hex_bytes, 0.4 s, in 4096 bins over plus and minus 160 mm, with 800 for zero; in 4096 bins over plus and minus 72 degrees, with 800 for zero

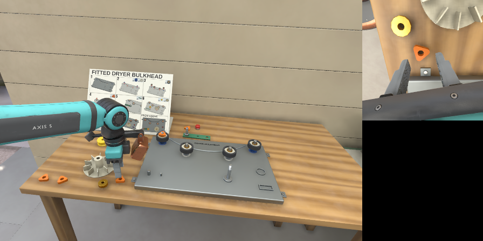R -201 541 573, 0 100 0, -11 0 99, 44. Camera 595, 2 50 86, 100 -4 0

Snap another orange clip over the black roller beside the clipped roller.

7FC7FE84A7FD8017FA999
